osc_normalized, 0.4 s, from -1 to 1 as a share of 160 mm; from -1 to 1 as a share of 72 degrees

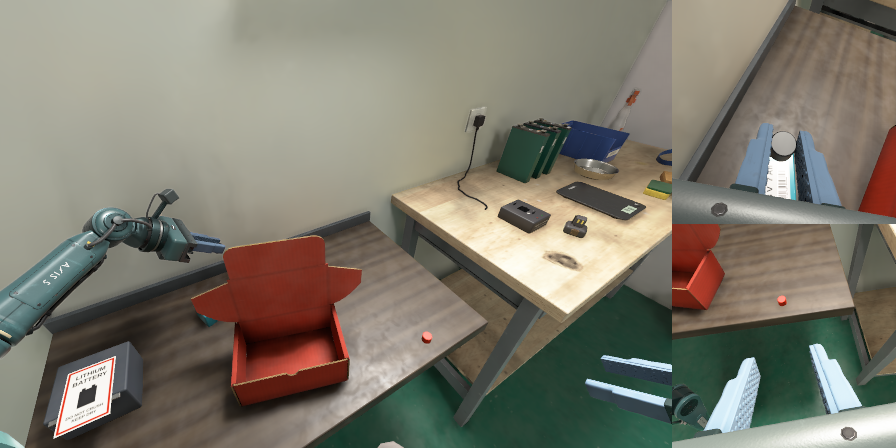R 360 -309 230, 53 53 -66, 71 -70 1, 45. L 573 382 183, 60 -50 -62, -64 -77 -1, 21. Base. Head 10 36. Camera 116 15 616, 80 14 -59, 17 -99 0

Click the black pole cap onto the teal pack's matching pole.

[0.000, 0.000, 0.000, 0.000, 0.000, 0.000, 0.18, -0.029, -0.020, -0.531, 0.000, -0.005, 0.138, 1.00, 0.000, 0.000, 0.000, 0.000, 0.000]
